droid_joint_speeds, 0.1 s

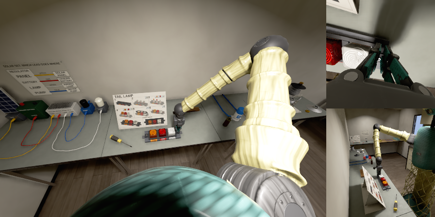R joints 119 47 20 124 -101 -40 -93, 548 -329 45, 1 -1 -100, -30 -95 1, 10. Torso joints 807. Base. Head -22 46. Camera 125 -31 807, 64 -26 -72, -37 -93 0

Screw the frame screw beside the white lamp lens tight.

[-0.04, 0.19, 0.09, 0.01, -0.05, -0.11, 1.43, 0.96, 0.002, 0.000, 0.000, 0.00, 0.00, 0.00]
